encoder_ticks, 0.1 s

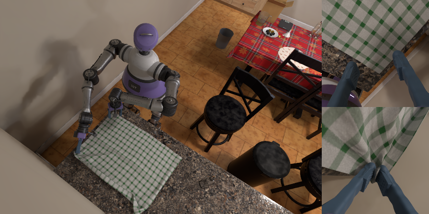R joints 85 -4 -90 35 -123 32 -77, 800 42 47, 80 32 -51, 30 53 79, 2. L joints 110 27 -97 98 103 -85 124, 487 85 108, 11 -5 -99, 80 -58 12, 59. Torso joints 179. Camera 927 593 1249, -50 -21 -84, -54 84 11
3015,1997,1021,2451,643,2410,1177,2,3300,2350,949,3159,3219,1079,3465,59,179

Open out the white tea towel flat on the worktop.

3014,1998,1021,2452,642,2410,1179,0,3274,2273,955,3139,3245,1060,3445,59,179
